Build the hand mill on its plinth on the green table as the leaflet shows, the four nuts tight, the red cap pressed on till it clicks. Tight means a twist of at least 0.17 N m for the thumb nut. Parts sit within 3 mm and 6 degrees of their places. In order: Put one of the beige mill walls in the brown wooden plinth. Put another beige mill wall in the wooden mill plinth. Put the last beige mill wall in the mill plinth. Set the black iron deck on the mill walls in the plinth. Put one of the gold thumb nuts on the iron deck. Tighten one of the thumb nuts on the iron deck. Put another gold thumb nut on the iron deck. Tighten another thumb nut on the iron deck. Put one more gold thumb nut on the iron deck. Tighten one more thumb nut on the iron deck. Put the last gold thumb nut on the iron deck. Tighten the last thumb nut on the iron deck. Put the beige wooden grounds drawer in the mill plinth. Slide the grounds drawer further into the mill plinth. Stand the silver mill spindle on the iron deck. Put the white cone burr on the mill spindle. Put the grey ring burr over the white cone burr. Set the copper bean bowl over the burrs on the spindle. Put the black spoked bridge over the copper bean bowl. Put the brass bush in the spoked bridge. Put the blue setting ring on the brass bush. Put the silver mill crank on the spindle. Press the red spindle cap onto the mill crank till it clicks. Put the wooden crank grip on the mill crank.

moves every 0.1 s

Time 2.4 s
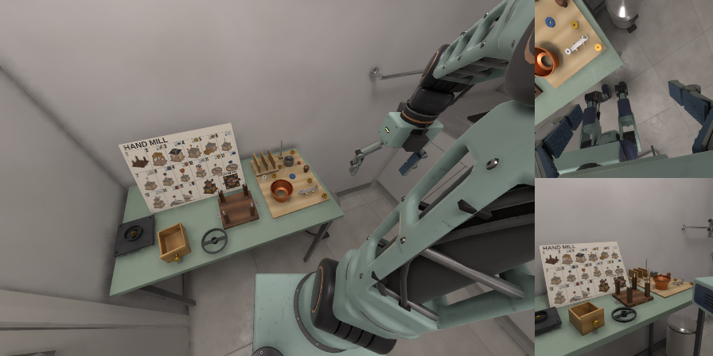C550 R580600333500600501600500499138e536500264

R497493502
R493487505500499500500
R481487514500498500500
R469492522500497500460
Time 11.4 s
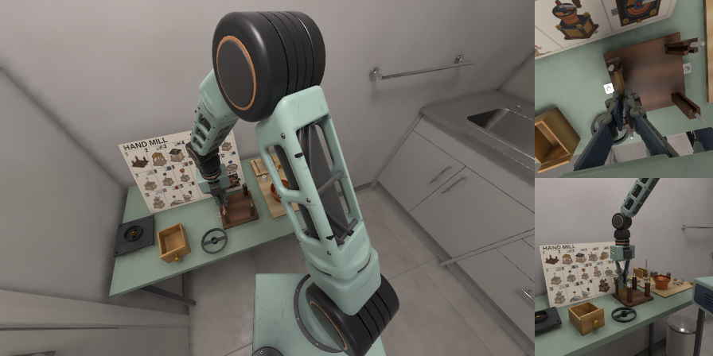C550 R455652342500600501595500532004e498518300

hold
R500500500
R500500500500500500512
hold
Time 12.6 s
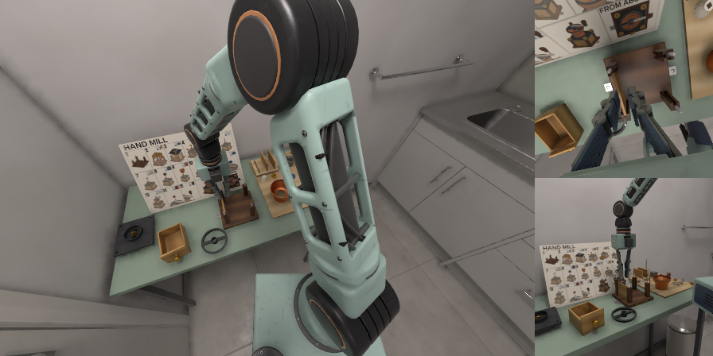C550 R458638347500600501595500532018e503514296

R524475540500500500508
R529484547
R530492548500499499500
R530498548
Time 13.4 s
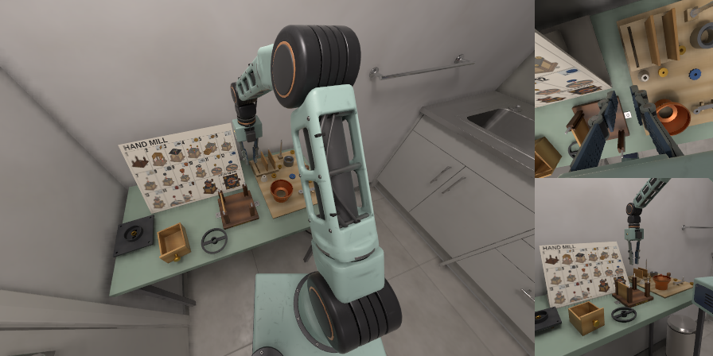C550 R482633384500600500594500533026e513523313

R530513547
R528516544501499500500
R525518539
R517519528
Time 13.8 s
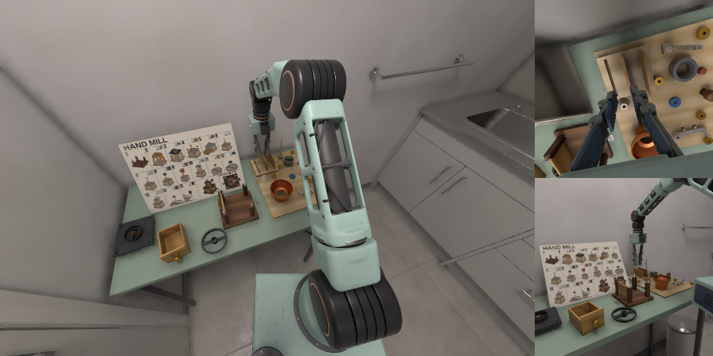C550 R495641405500600500594500534026e516536326

R509517516
R503509506
hold
hold
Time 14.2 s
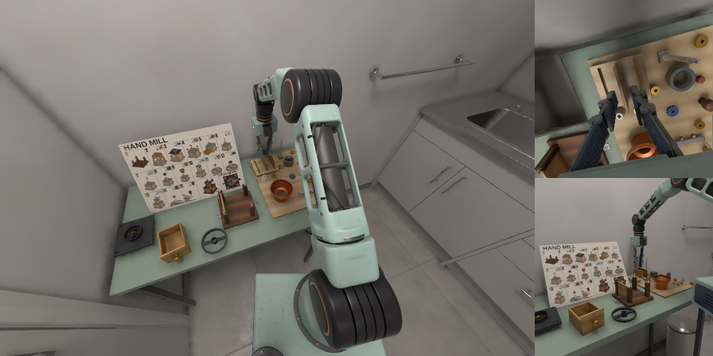C550 R497644408500600501594499534026e517540330

hold
hold
hold
R499504500
R499508500
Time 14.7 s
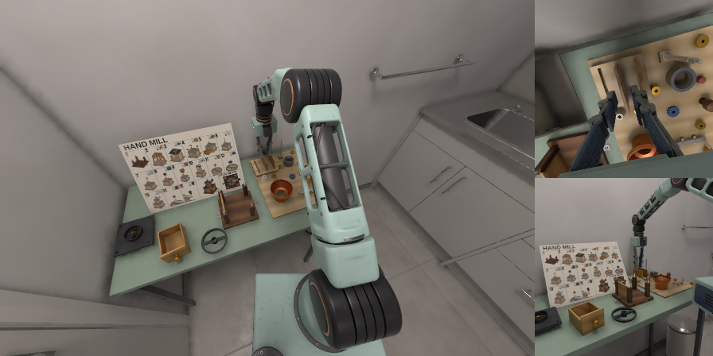C550 R497645408500600501594499534026e517540330

R498514500
R498517500
R498518500
R499515500
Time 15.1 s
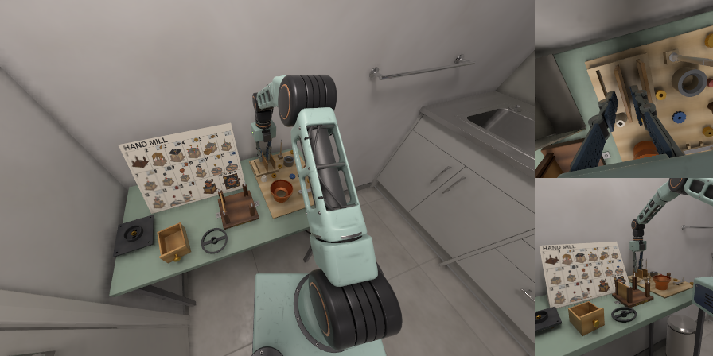C550 R496651407501600501594499534026e516544331

R499508500
R500502500
hold
R500500500500501500474
R500500500
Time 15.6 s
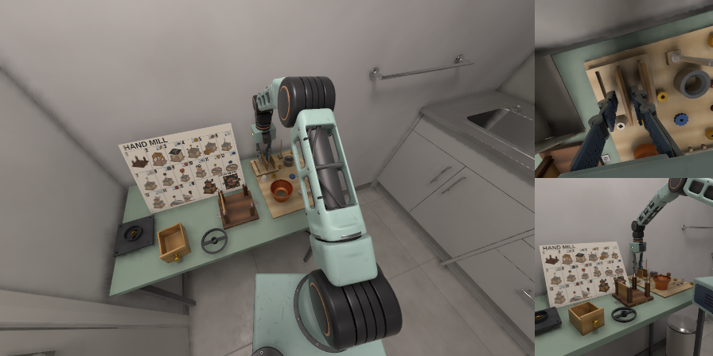C550 R496653408500600501594499534025e516544332

hold
hold
hold
hold
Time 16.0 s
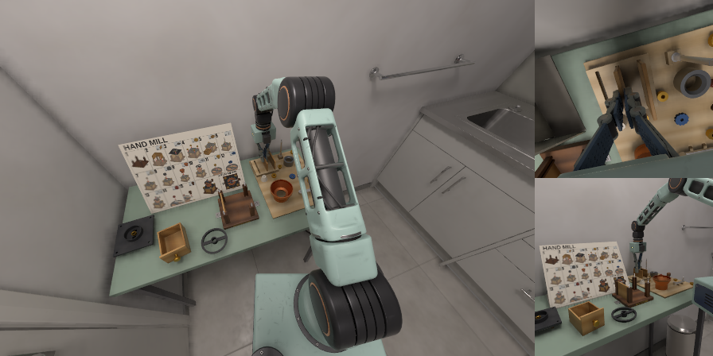C550 R496653408500600501594499533004e516544332

hold
hold
R500492500
R500482499
R499470496
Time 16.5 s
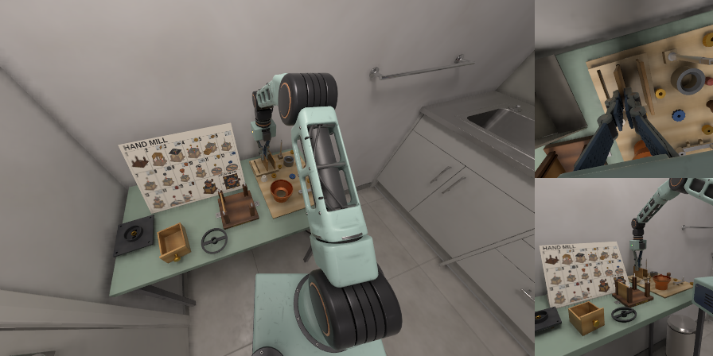C550 R496648407500600501594499533004e516543331

R497462491
R493460478
R490464466
R488469459
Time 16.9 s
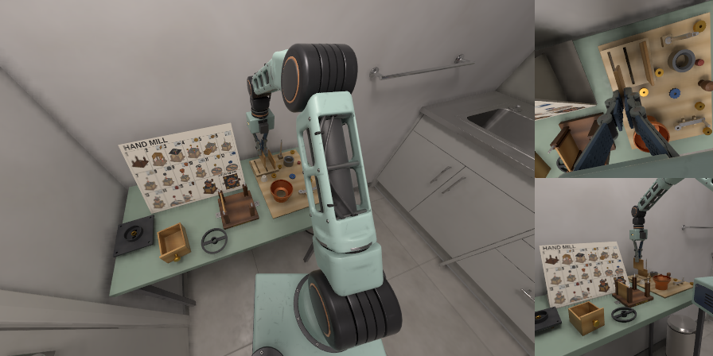C550 R493632396500600502594499533004e517529321

R487474455
R486479452
R486483450
R486487449
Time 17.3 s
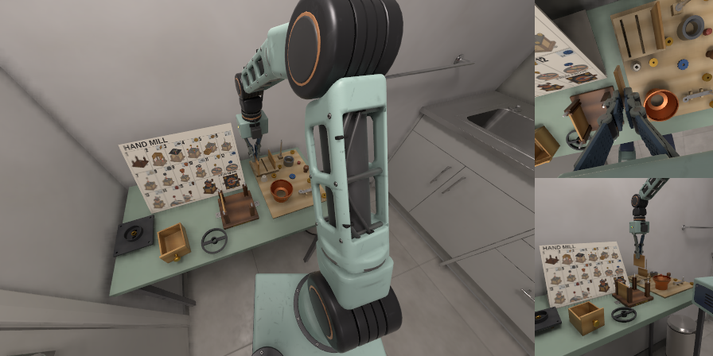C550 R486624376500600502595499533004e516516305

R486492449499501500500
R485498450
R486504452
R490513463
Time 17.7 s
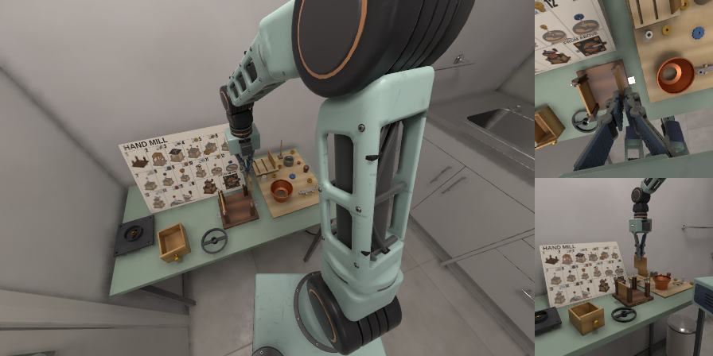C550 R480624355500600502595499532004e517508291

R493520475
R497522489
R499519497
R500511500
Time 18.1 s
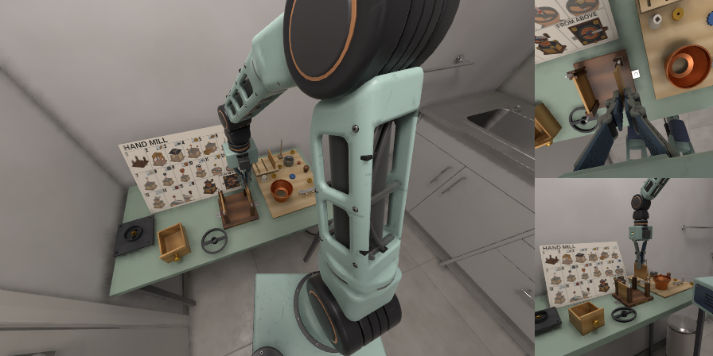C550 R479632350500600501595500532004e515508291

hold
hold
hold
R501501500
R502503499499500501500
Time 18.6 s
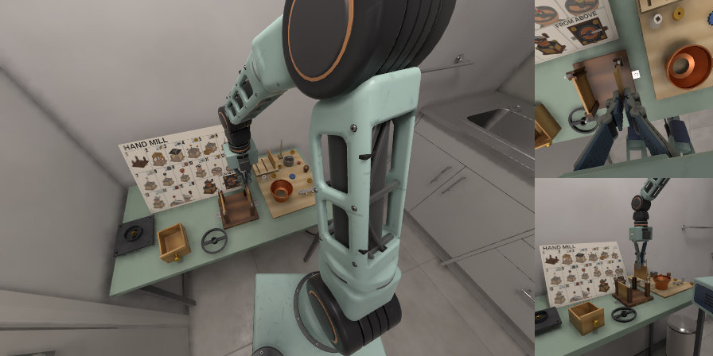C550 R479633350500600501595500532004e515509292

R502507499
R501510500
R500507500
hold
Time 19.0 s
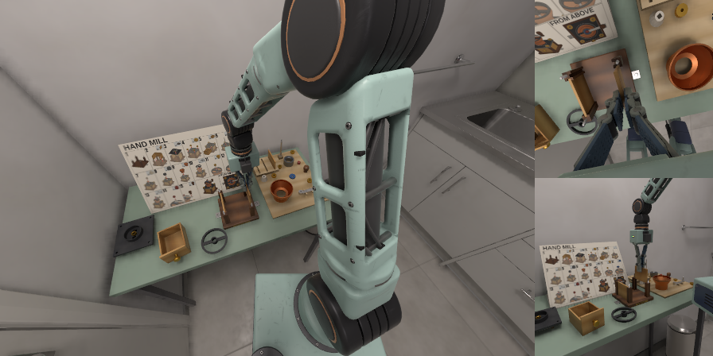C550 R479636350499600500595501532004e515509293

R500500500
hold
R500501500
R500507500
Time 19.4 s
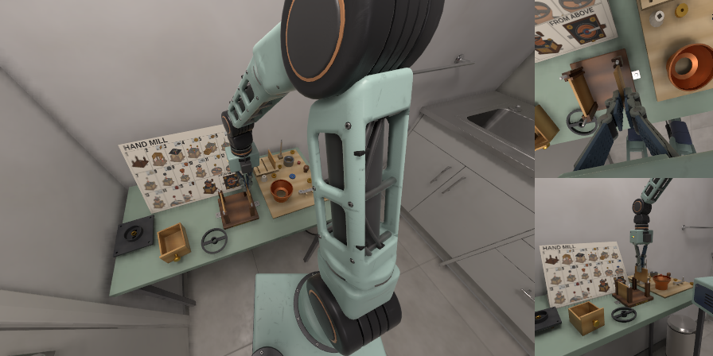C550 R479636350499600500595501532004e515509294

R500514500
R500521500
R500524499
R500523499
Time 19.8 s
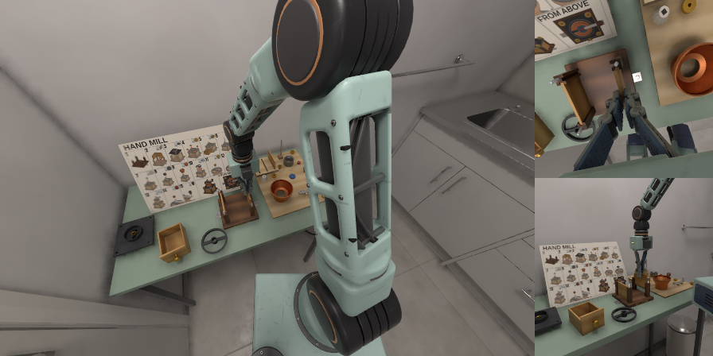C550 R479643350499600500595501532004e512512298

R500521500
R500517500
R500512500
R500506499
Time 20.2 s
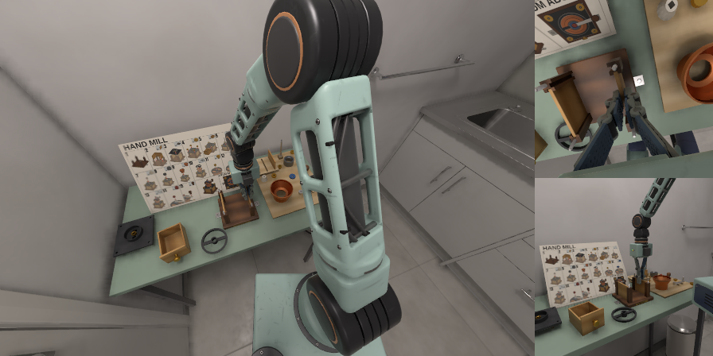C550 R479651350499600500595501532004e510515302

hold
hold
R500500500500500500512
hold
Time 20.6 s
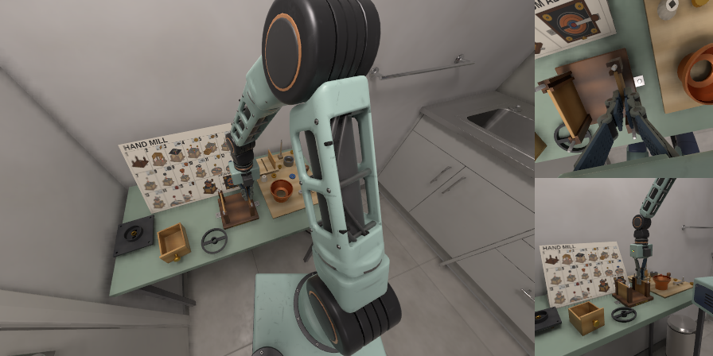C550 R479652350499600501595501532005e510516302

hold
R500500500
R500499500
R500493500
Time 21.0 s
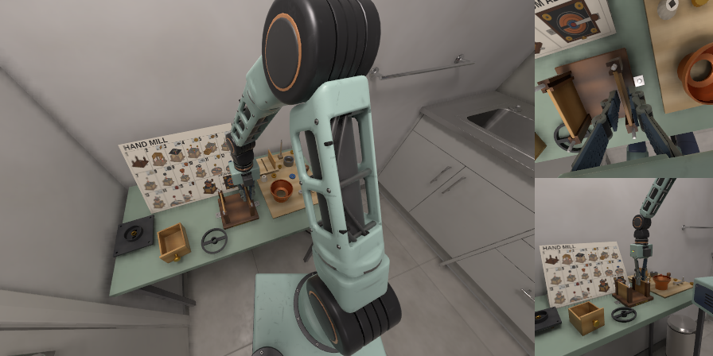C550 R479652350499600501595501532018e510515302

R500484501
R502473506
R505467512
R511468523
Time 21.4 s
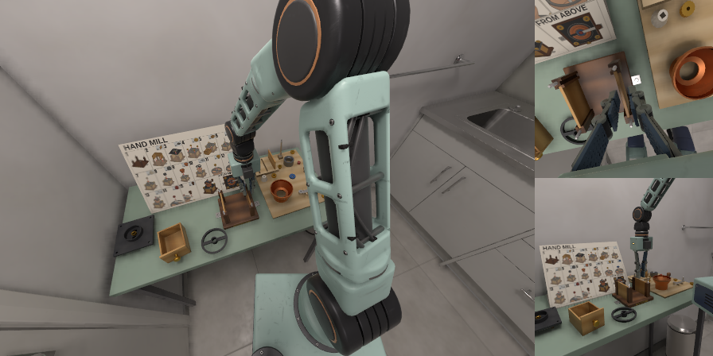C550 R480642352499600501595501532018e514512298

R515473534500500500508
R518483542
R519490546
R520497548
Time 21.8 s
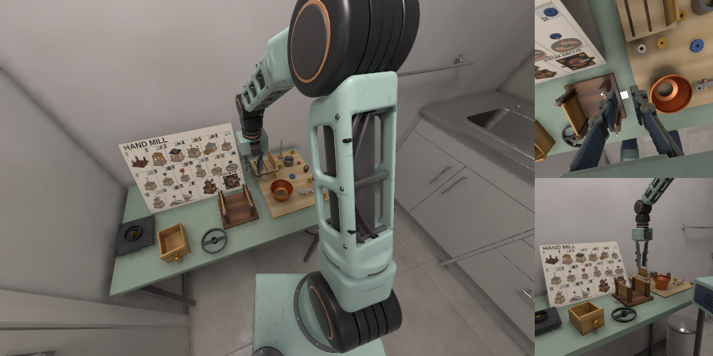C550 R488633369499600500595501532026e517514303

R520500548
R520504546
R520507547501499499500
R520511546
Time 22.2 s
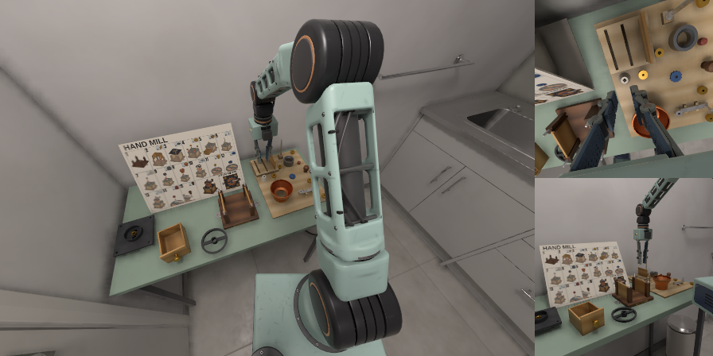C550 R497634389500600500595500532026e519524316

R519514545
R518516541
R515518535
R510517524
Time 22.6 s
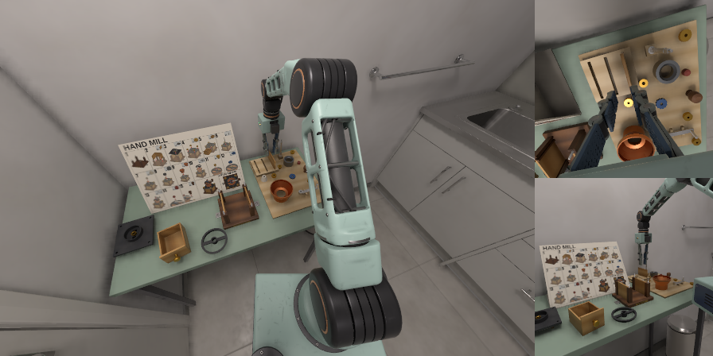C550 R504640407500600500594500533026e521537328

R506514514
R502508505
hold
R499500500
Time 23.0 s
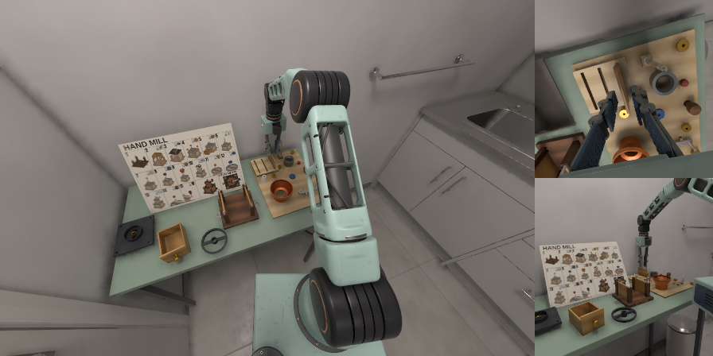C550 R506645410500600501594500533026e522542331

hold
hold
R499503500
R499508500
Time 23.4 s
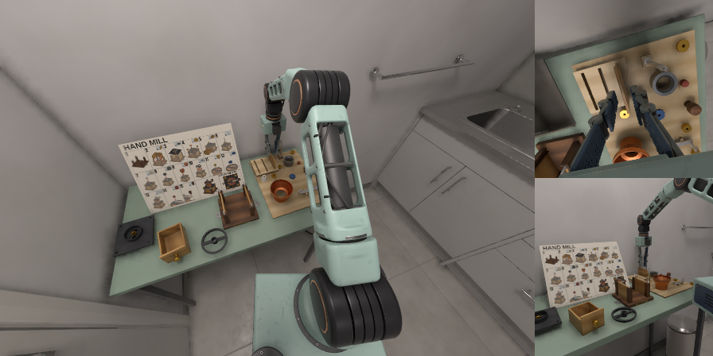C550 R506645411500600501594500533026e521542331

R499514500
R499517500
R498517500
R499513500
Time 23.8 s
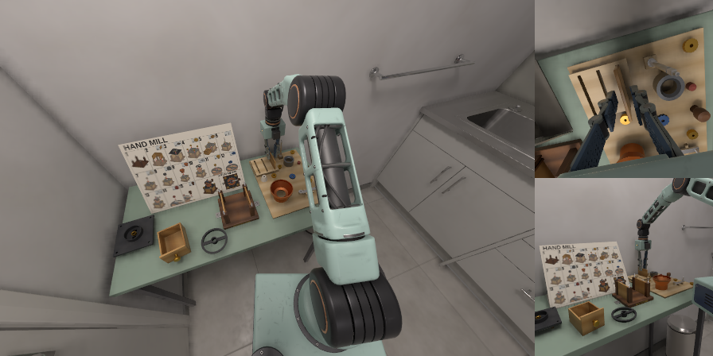C550 R505651411500600501594500533026e521545333

R500507500
R500502500
hold
R500500500500499500474
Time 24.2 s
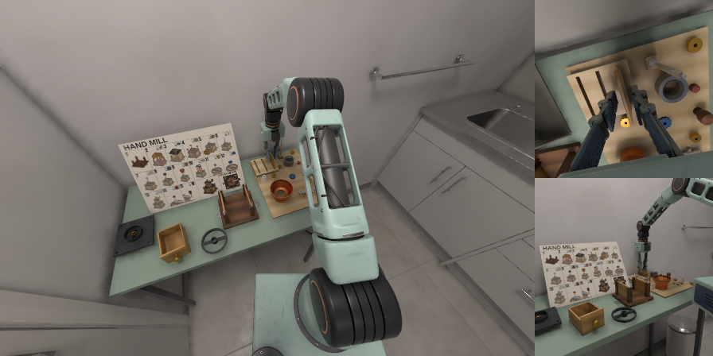C550 R505653411500600501594500533026e521545333

hold
R500500500500500500500
hold
hold
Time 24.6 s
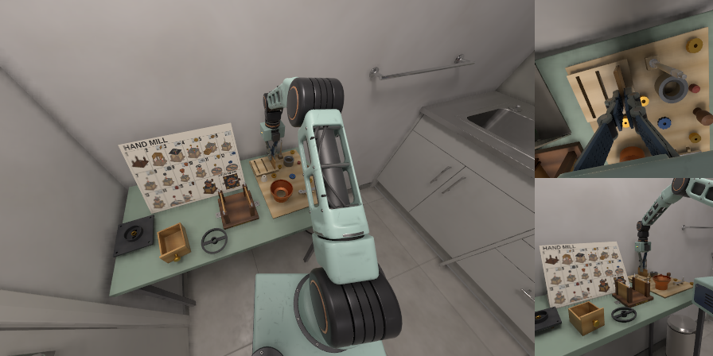C550 R505653411500600501594500533005e521545333

hold
hold
hold
R500491500
R499481499500499500500
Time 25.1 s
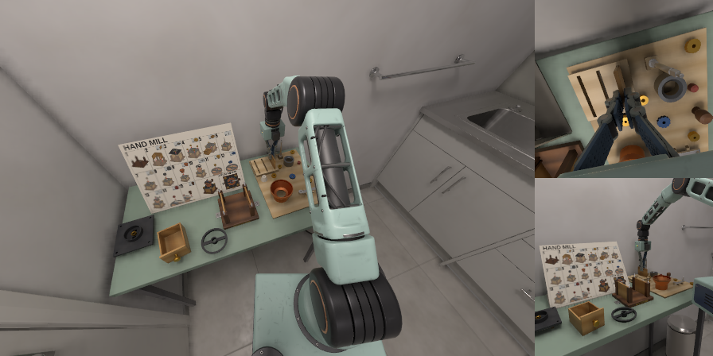C550 R505651411500600501594500534004e521545333

R495469494500495500500
R490462487500489500500
R482461476500479500500
R475466467499471499500
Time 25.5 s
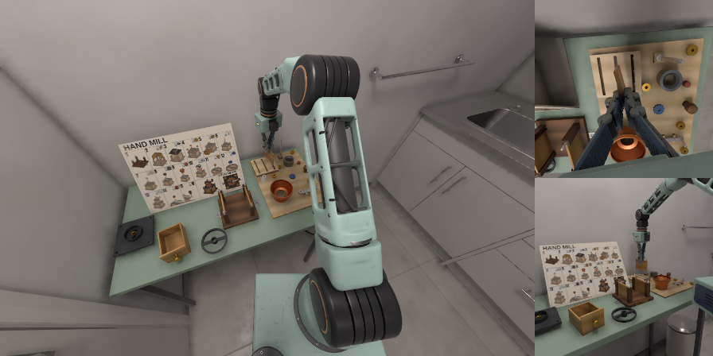C550 R499636403500600502584499554004e521534326

R470470462499467499500
R468474459499465500500
R467478457499464500500
R466482458499463500500
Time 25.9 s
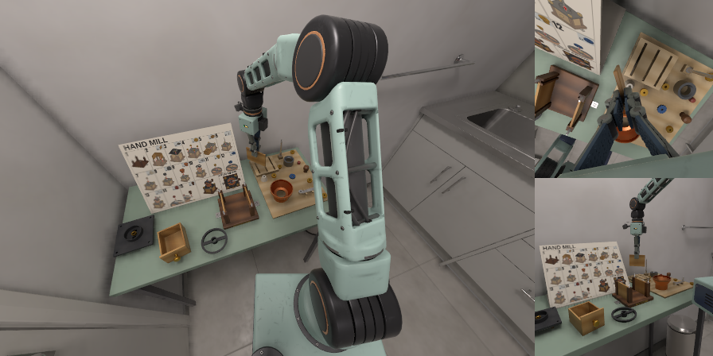C550 R487626388500600502551498586004e520522314

R464487457499462500500
R464490456499462500500
R464496456499464500500
R466502459499466500500
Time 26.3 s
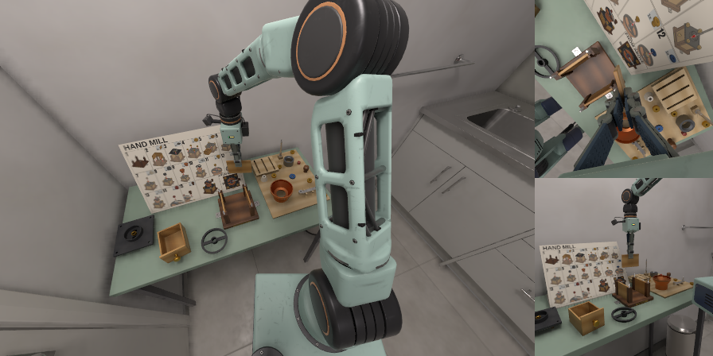C550 R470622367500600501491499600004e519515305

R472513467499473500500
R480521476500482500500
R489524487500491501500
R496521496
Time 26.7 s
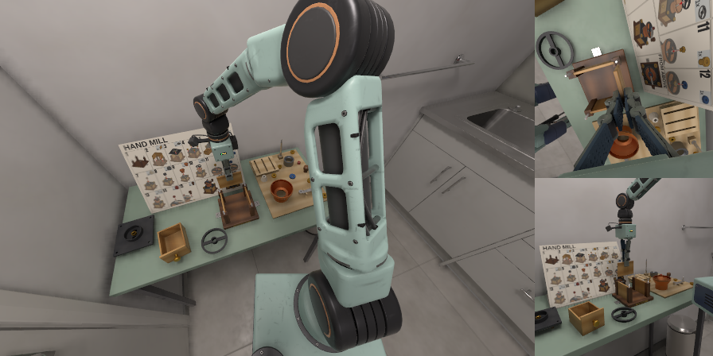C550 R462631358500600501468499595004e516516305

R500512500
hold
hold
R500500500
hold
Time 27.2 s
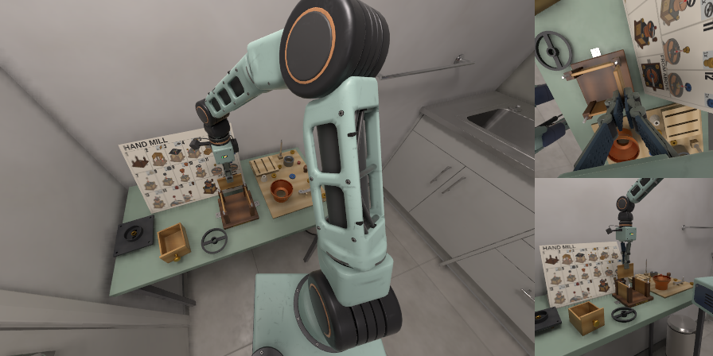C550 R462632359499600501468499595004e516517306

R501501499
R502503498500500499500
R501507498
R500510499
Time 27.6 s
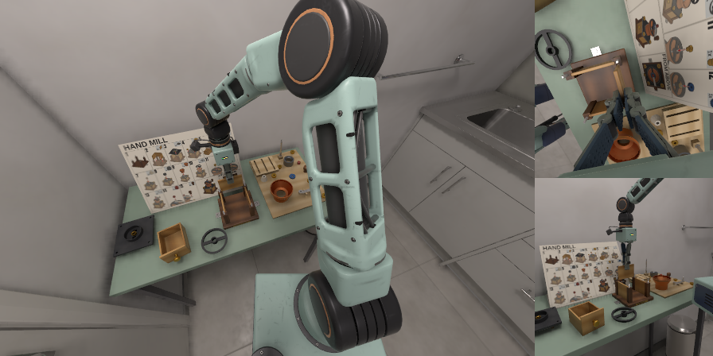C550 R463634358500600501468499595004e515517307

R500507500
hold
hold
R500507500
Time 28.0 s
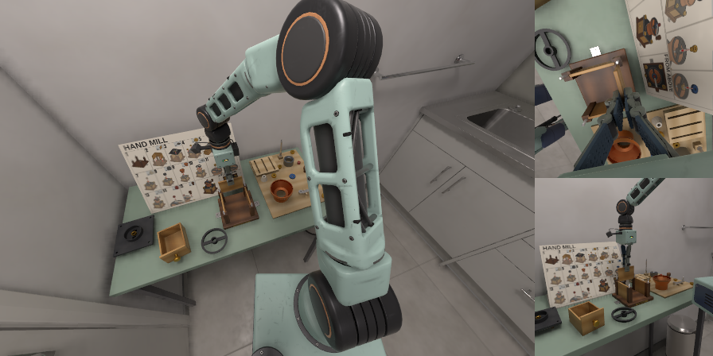C550 R463636358500600501468499595004e515518307

R500515500
R500521500
R500523500
R500524500500500501500
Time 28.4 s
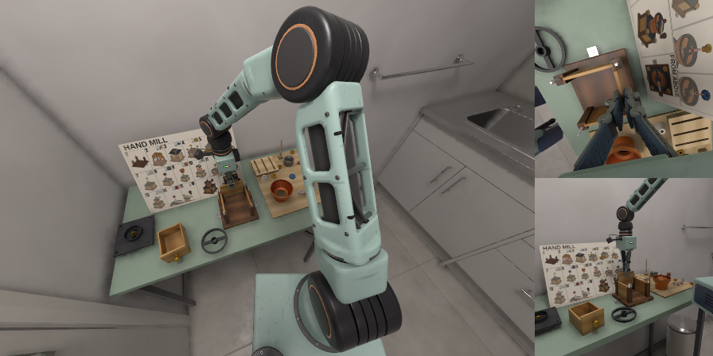C550 R463644358500600500468500595004e513521311

R500522500
R500517500
R500512500
R500506500
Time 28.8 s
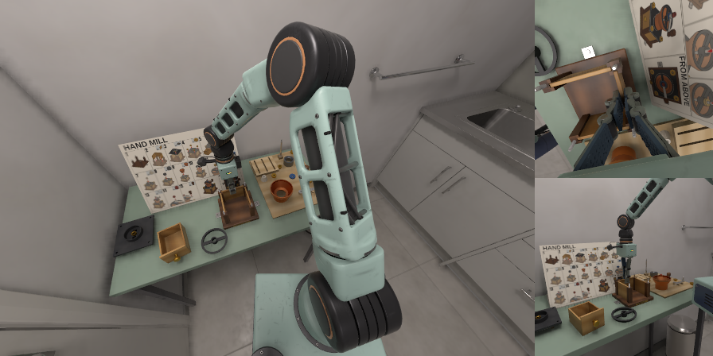C550 R463652358499600500468499595004e512524314

hold
hold
R501501500499500500512
hold
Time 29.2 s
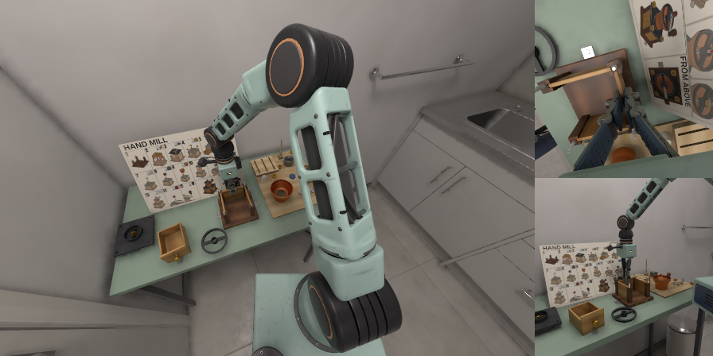C550 R463652358499600500468500595004e512524315

hold
hold
hold
hold
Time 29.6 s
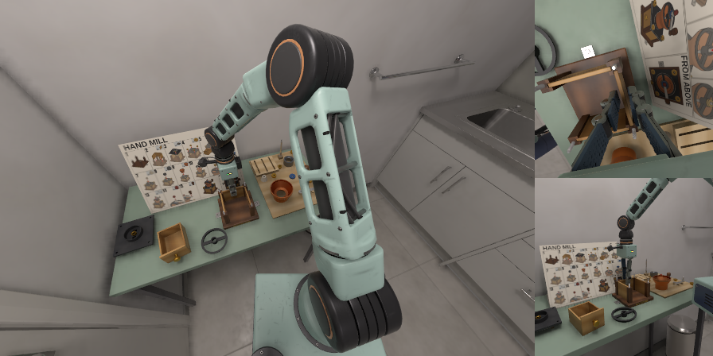C550 R463652358499600500468500595018e512525315

R500495500
R499488500
R496478499
R490469496500502500500
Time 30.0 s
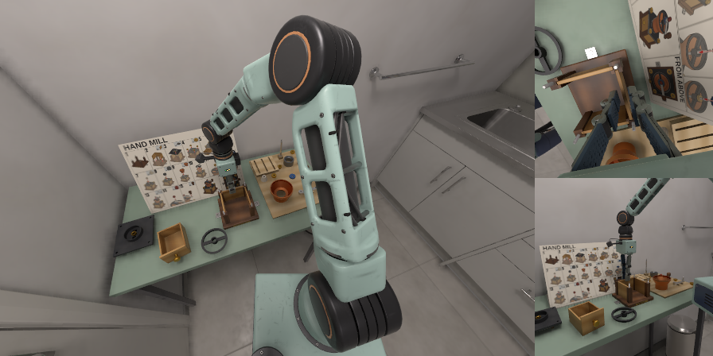C550 R462645358499600500469500595018e513522312

R479466491500503500500
R467471485500504499500
R458480480500505499540
R454488479500506500540
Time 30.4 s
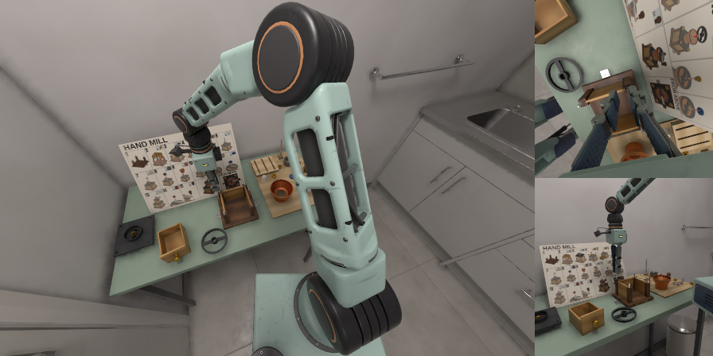C550 R447634351500600500475500597023e508519307

R453494479500506500540
R453498478500506500540
R452502477500506500538
R453504478500506500500
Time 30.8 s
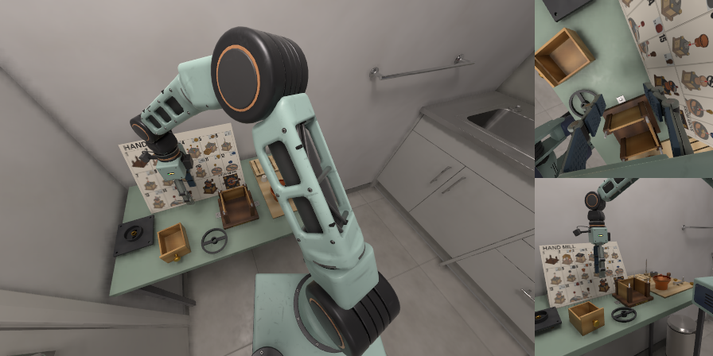C550 R426634342501600500484500599077e496523305

R453507479500506501500
R453508479500506501500
R454510478500506501500
R454512478501506501500
